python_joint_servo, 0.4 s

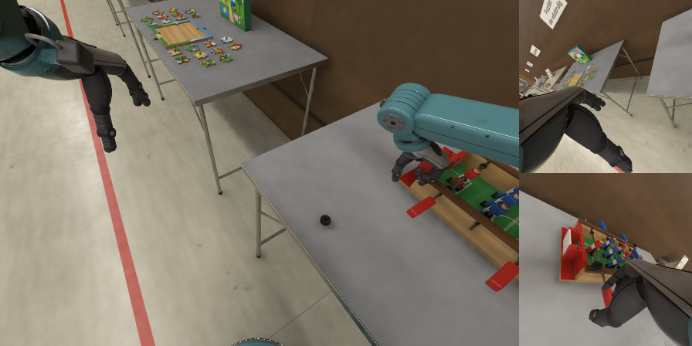R joints 90 38 -95 85 62 -109 144, 534 -329 110, 1 0 -100, -14 -99 0, 28, tips 15 17 124, 15 77 125, 7 44 75. L joints 86 59 -49 131 71 -103 61, 447 244 319, -3 0 -100, -100 0 3, 96, tips 15 12 123, 21 -106 124, 4 -106 125. Torso joints 267. Base. Camera 160 6 556, 63 5 -77, 8 -100 0
right.servo_j([1.570, 0.669, -1.655, 1.484, 1.088, -1.911, 2.520])
right.gripper.move(0.028)
right.move_thumb(0.015, 0.017, 0.124)
right.move_index(0.015, 0.077, 0.125)
right.move_middle(0.007, 0.044, 0.075)
left.servo_j([1.503, 1.023, -0.851, 2.287, 1.232, -1.794, 1.071])
left.gripper.move(0.096)
left.move_thumb(0.015, 0.012, 0.123)
left.move_index(0.021, -0.106, 0.124)
left.move_middle(0.004, -0.106, 0.125)
torso.move(0.267)
base.move(0.000, 0.000, 0.000)

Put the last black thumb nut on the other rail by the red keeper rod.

right.servo_j([1.548, 0.667, -1.727, 1.809, 0.930, -1.819, 2.385])
left.servo_j([1.505, 1.023, -0.851, 2.287, 1.232, -1.795, 1.071])
